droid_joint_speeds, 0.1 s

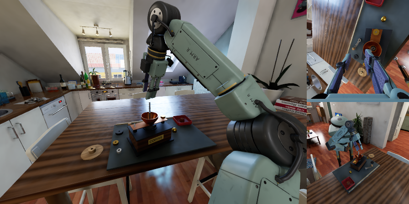R joints 38 123 -45 80 -67 108 104, 662 140 253, 33 30 -90, -58 -69 -44, 38. Torso joints 600. Base. Head 13 19. Camera 247 21 352, 92 21 -32, 22 -97 0

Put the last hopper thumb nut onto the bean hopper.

[-0.32, -0.07, 0.12, 0.39, -0.18, -0.07, -1.34, 0.68, 0.000, 0.000, 0.000, 0.00, 0.00, 0.00]
